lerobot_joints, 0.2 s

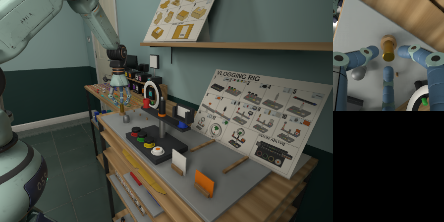R joints -49 38 92 -8 45 35, 339 417 903, 0 0 -100, 94 34 0, 34, tips 0 -25 146, 22 12 146, -21 12 146. Torso joints 279. Base. Camera 281 -512 1195, 30 89 -35, 95 -32 1
{"j1.pos": -49.5, "j2.pos": 38.0, "j3.pos": 91.9, "j4.pos": -8.2, "j5.pos": 45.4, "j6.pos": 35.3, "grip.pos": 24, "thumb_x.pos": 0.0, "thumb_y.pos": -25.2, "thumb_z.pos": 146.4, "index_x.pos": 21.5, "index_y.pos": 12.0, "index_z.pos": 146.1, "middle_x.pos": -21.3, "middle_y.pos": 12.1, "middle_z.pos": 146.3, "t1.pos": 278.8, "forward.pos": 0.0, "left.pos": 0.0, "turn_left.pos": 0.0}

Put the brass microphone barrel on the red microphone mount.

{"j1.pos": -49.3, "j2.pos": 39.2, "j3.pos": 92.2, "j4.pos": -8.4, "j5.pos": 43.9, "j6.pos": 35.4, "grip.pos": 20, "thumb_x.pos": 0.0, "thumb_y.pos": -20.2, "thumb_z.pos": 146.4, "index_x.pos": 17.5, "index_y.pos": 10.0, "index_z.pos": 146.1, "middle_x.pos": -17.3, "middle_y.pos": 10.1, "middle_z.pos": 146.3, "t1.pos": 278.8, "forward.pos": 0.0, "left.pos": 0.0, "turn_left.pos": 0.0}
